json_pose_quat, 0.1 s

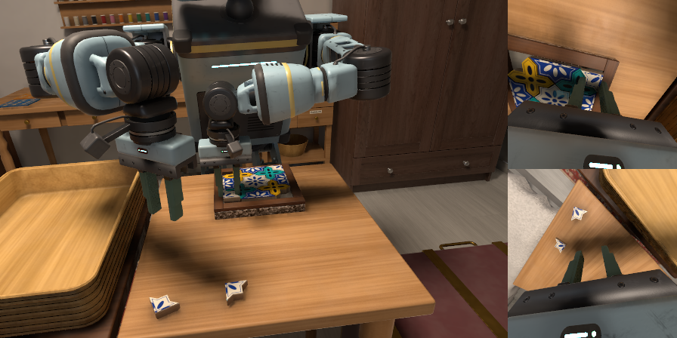R 619 -196 148, 0 -2 -100, -62 -79 2, 34. L 404 -82 48, 0 0 -100, -7 -100 0, 26. Base. Camera 1103 -120 432, -89 13 -43, 16 99 -5
{"right": {"position": [0.619, -0.196, 0.148], "rotation": [0.010, 0.945, -0.326, 0.003], "gripper": 0.034}, "left": {"position": [0.404, -0.082, 0.048], "rotation": [0.000, 0.999, -0.033, -0.002], "gripper": 0.026}, "base": [0.000, 0.000, 0.000]}

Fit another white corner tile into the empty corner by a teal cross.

{"left": {"gripper": 0.014}}
